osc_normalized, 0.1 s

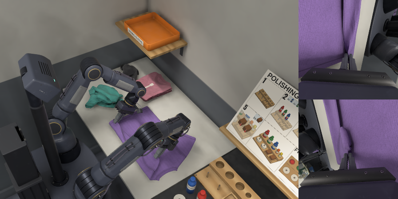R 427 -174 35, -61 0 -79, 79 0 -61, 4. L 370 139 29, -64 0 -77, -77 1 64, 3. Base. Camera -157 -914 1404, 40 57 -72, 83 -55 3

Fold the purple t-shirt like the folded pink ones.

[0.000, 0.000, 0.000, 0.000, 0.000, 0.000, 0.66, 0.003, 0.000, -0.002, 0.000, 0.000, 0.000, 0.67, 0.000, 0.000, 0.000]
